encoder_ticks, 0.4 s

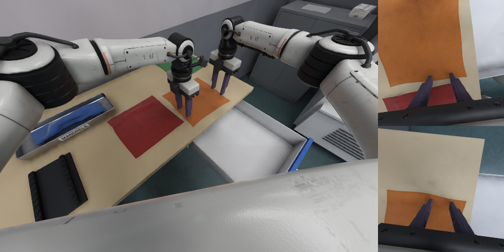R joints 88 24 -94 47 -88 85 -96, 623 -248 881, -1 0 -100, -87 -49 0, 50. L joints 93 -5 -104 58 -79 80 1, 515 -57 881, 0 0 -100, -87 -50 1, 50. Torso joints 353. Base. Head -10 56. Camera 140 -13 1309, 55 -10 -83, -17 -98 0
3049,2318,976,2581,1050,3019,953,50,3110,1992,864,2706,1148,2954,2059,50,353,0,0,2048,1933,2685

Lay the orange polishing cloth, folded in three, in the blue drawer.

3046,2317,976,2580,1049,3014,952,50,3106,1992,862,2705,1146,2950,2058,50,352,0,0,2048,1933,2683
